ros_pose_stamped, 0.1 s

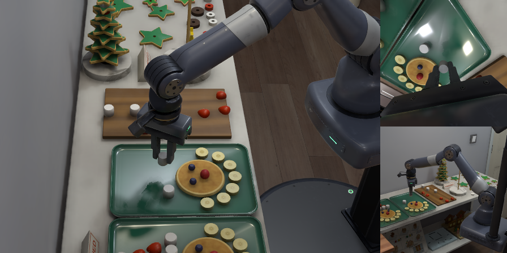R 633 81 71, -1 0 -100, 70 -71 0, 24. Base. Camera 987 1022 1081, -30 -68 -68, -93 36 5
pose: {position: {x: 0.6333, y: 0.0811, z: 0.0706}, orientation: {x: -0.925, y: -0.380, z: 0.004, w: 0.000}}
gripper: {position: 0.0236}
base: {forward: 0.0000, left: 0.0000, turn_left: 0.000}

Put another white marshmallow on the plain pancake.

pose: {position: {x: 0.6333, y: 0.1082, z: 0.0626}, orientation: {x: -0.925, y: -0.380, z: 0.003, w: 0.002}}
gripper: {position: 0.0232}
